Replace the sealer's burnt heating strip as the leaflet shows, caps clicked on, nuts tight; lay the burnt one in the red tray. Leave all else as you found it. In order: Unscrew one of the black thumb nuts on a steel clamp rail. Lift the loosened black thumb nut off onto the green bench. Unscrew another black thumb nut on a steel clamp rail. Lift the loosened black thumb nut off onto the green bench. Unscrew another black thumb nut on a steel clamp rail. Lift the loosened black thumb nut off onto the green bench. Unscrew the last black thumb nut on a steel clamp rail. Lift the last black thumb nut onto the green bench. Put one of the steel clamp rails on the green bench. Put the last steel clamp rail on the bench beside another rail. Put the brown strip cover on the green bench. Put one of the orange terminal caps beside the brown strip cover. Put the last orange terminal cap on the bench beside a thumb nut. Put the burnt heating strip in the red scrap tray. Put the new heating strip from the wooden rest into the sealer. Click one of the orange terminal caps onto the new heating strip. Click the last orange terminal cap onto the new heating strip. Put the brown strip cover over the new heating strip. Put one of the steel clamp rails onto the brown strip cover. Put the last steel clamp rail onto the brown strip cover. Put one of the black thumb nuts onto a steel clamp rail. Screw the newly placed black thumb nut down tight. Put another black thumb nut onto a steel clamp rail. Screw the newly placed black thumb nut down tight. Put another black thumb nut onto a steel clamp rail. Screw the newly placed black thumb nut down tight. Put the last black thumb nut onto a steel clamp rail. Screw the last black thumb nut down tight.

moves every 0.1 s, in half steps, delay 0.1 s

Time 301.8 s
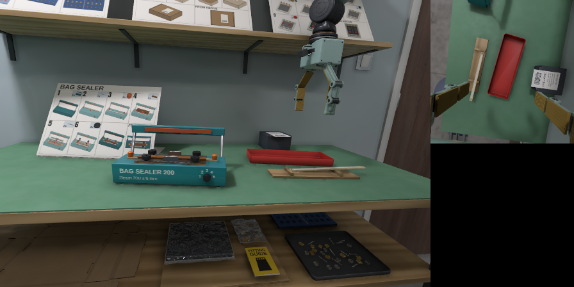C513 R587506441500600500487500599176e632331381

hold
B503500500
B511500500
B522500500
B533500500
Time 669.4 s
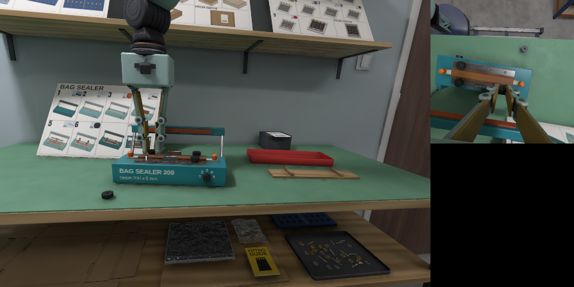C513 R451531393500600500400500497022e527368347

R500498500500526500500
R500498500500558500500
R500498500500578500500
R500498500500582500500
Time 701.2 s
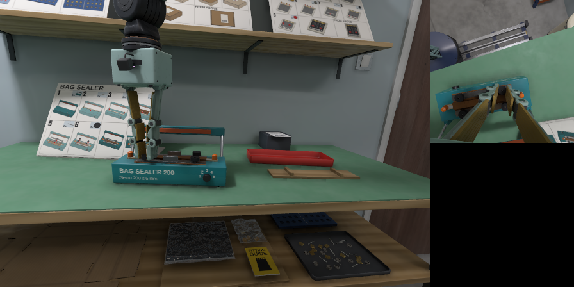C513 R451531380500600500408500538022e527365340

R500500500500580500500
R500500500500580500500
R500500500500578500500
R500500500500578500500
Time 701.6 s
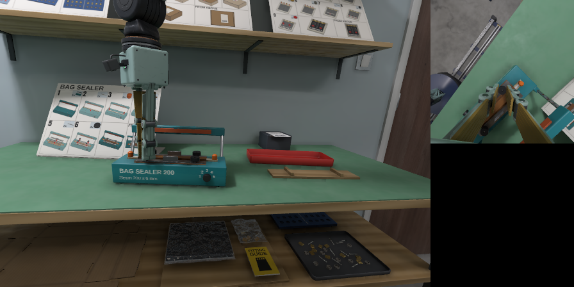C513 R451531380500600500446500584022e527365340

R500500500500580500500
R500500500500580500500
R500500500500580500500
R500500500500580500500
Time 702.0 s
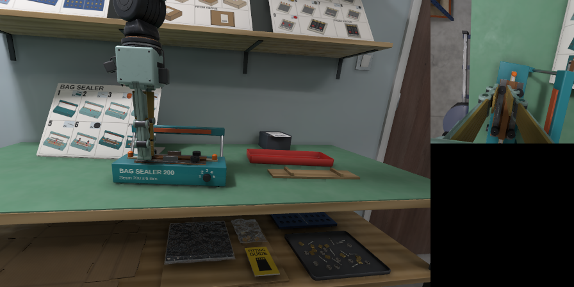C513 R451531380500600500503500600022e527365340

R500500500500578500500
R500500500500578500500
R500500500500580500500
R500500500500580500500
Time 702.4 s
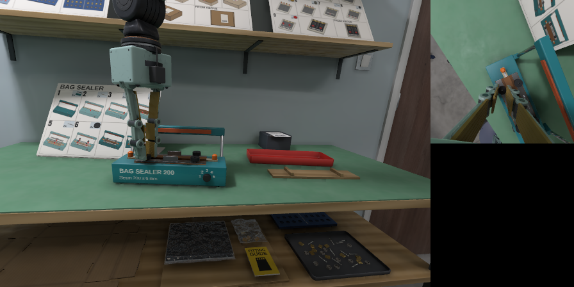C513 R451531380500600500559500581022e527365340

R500500500499580502500
R500500500499580502500
R500500500500578500500
R500500500498578499500
